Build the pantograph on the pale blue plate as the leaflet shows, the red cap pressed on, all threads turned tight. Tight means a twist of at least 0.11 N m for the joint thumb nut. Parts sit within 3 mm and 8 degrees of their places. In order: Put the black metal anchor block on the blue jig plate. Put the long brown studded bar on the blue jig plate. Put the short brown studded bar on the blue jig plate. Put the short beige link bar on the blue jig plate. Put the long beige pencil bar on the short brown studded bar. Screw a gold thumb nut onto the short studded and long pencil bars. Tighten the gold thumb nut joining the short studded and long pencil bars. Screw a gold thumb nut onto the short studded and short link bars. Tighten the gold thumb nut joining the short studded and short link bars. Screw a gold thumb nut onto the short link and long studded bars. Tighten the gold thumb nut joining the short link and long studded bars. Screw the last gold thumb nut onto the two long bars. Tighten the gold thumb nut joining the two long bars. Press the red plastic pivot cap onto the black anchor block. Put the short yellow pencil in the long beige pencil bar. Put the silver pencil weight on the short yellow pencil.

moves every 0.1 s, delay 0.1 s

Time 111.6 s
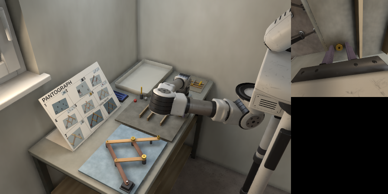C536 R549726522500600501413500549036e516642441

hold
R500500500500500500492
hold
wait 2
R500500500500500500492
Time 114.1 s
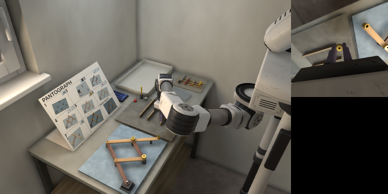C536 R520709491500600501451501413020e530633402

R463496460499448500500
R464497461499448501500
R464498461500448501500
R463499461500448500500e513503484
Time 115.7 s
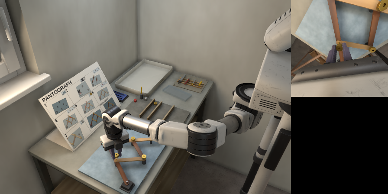C536 R467713435500600500586500550020e542636386

R500502500
hold
hold
hold
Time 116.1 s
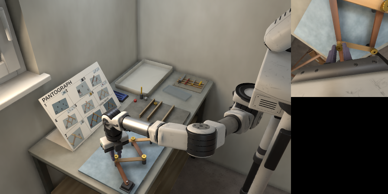C536 R467714434500600501586500551020e542637386

hold
R500502500
R499504501
R499504501
R500503501
R501503500
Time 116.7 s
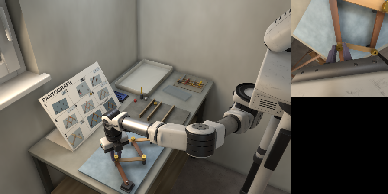C536 R467716435500600501586500551020e541637386

R500503500
R500505500
R500505500
hold
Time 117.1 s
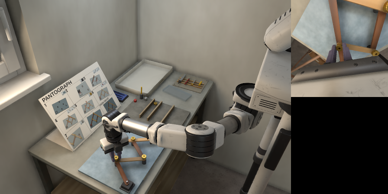C536 R467717435500600501586500551020e541638386

hold
R500502500500500500500
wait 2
R500502500500520500504
R500502500500541500500
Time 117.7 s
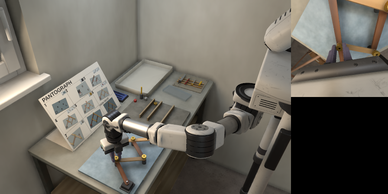C536 R467717435499600500587501550020e541638386

R500502500500553500500
R500502500500556500500
R500502500499557500500
R500502500499558500500e500511497
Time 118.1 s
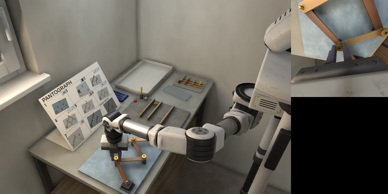C536 R467717435499600501599501487020e542641385

R500501500500558499500
R500501500500558499500
R500501500500558500500
R500501500500559500500
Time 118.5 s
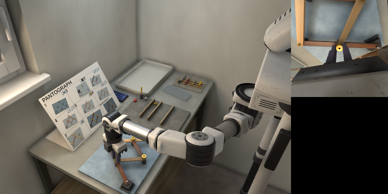C536 R467717435499600501558501419020e541645384

R500501500499558500500
R500501500499557500500
R499501500500557500500
R499501500500558499500
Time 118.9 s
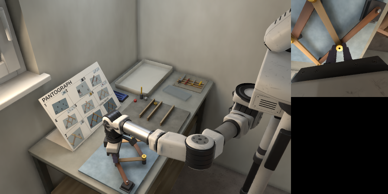C536 R467718435499600500479500402020e542647383

R500501500500558500500
R500501500500557500500
R500501500500557500500
R500501500499557500500
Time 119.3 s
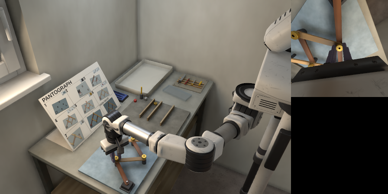C536 R467718435499600501414500449020e542650383

R500501500499558500500
R500501500500558500500
R500501500500557500500
R500501500500557500500
